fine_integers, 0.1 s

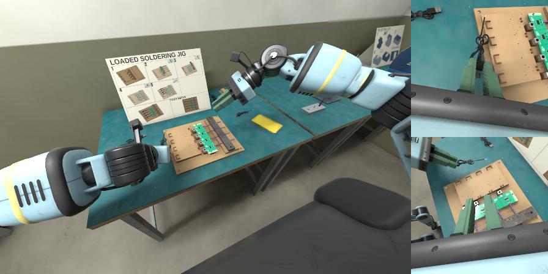R 579 -225 178, 19 74 -65, 97 -25 1, 17. L 555 1 66, 67 -25 -70, -35 -94 0, 13. Base. Head -23 46. Camera 214 -31 448, 64 -27 -72, -38 -92 0
57904,-22523,17810,-19471,-15109,-9055,1675,55496,64,6631,27334,-4943,11476,1267,0,0,0,-3941,8035

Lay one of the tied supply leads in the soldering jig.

57910,-22526,17805,-19475,-15108,-9051,1675,55845,-678,7131,26290,-6993,11010,0,4,-22,1,-3941,8036
